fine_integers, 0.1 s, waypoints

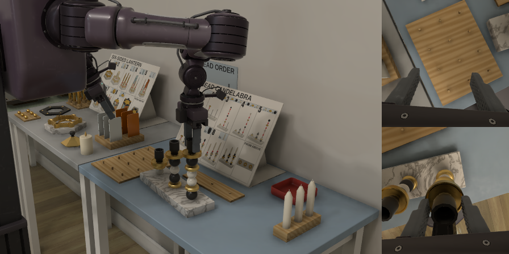R 403 -191 205, 0 0 -100, -26 -97 0, 44. L 392 247 198, 38 -23 -90, -51 -86 0, 70. Base. Camera -393 -1138 709, 60 72 -34, 77 -64 0
40288,-19132,20522,31138,-4121,-54,4351,39227,24650,19767,28401,-7746,6652,7011,0,0,0

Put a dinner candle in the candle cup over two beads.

40276,-19081,21762,31133,-3978,-38,4351,39258,24590,19764,28406,-7750,6651,7011,50,-33,-1
